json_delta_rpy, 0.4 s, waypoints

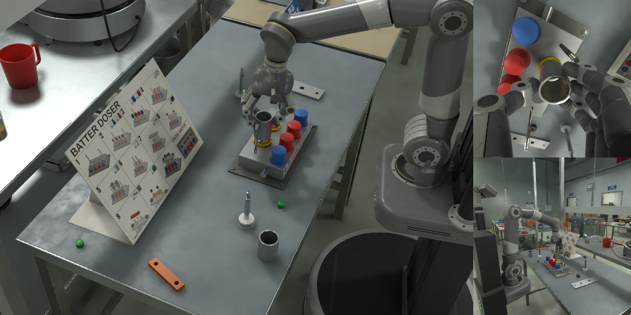R 502 4 959, 8 1 -100, 99 15 8, 44, tips 0 -31 175, 30 22 176, 0 36 179, -30 22 177. Base. Camera 352 1274 2017, 13 -71 -69, -98 -20 3

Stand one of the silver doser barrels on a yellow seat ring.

{"arm": {"position": {"x": -0.8, "y": 0.3, "z": -7.7}, "rotation": {"roll": 0.4, "pitch": 0.5, "yaw": 0.0}, "grip": 0.19, "thumb": {"thumb_x": 0.0, "thumb_y": 10.6, "thumb_z": -2.6}, "index": {"index_x": 0.0, "index_y": 0.3, "index_z": 0.1}, "middle": {"middle_x": 0.0, "middle_y": -15.9, "middle_z": -3.9}, "ring": {"ring_x": 0.0, "ring_y": 0.6, "ring_z": 0.1}}, "base": {"forward": -0.1, "left": 0.0, "turn_left": 0.0}}
